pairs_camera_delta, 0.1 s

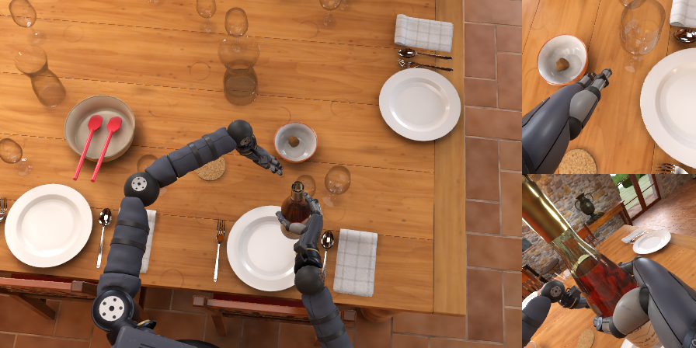R 77 85 1792, -60 -52 61, 76 -60 23, 63, tips 14 11 124, 20 94 127, 3 84 126, -13 89 122, -28 92 108. L -23 15 2076, -26 74 61, -75 24 -62, 29, tips 59 -102 75, 26 -143 98, 4 -150 105, -17 -139 104, -40 -118 90. Camera 2056, 0 -36 -93

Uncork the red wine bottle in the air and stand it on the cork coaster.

R: position x=+0 y=+1 z=-3 rotation rx=-0.2 ry=+0.3 rz=-0.1 grip=-15 thumb thumb_x=+8 thumb_y=+56 thumb_z=-21 index index_x=+0 index_y=-17 index_z=+2 middle middle_x=+1 middle_y=-19 middle_z=-4 ring ring_x=+1 ring_y=-9 ring_z=+0 little little_x=+0 little_y=-1 little_z=+0 | L: position x=+0 y=+1 z=+5 rotation rx=+0.2 ry=+0.3 rz=-0.1 grip=+1 thumb thumb_x=-3 thumb_y=-1 thumb_z=+0 index index_x=+0 index_y=+0 index_z=+0 middle middle_x=+0 middle_y=-2 middle_z=-3 ring ring_x=-1 ring_y=-6 ring_z=-6 little little_x=+0 little_y=-4 little_z=-5
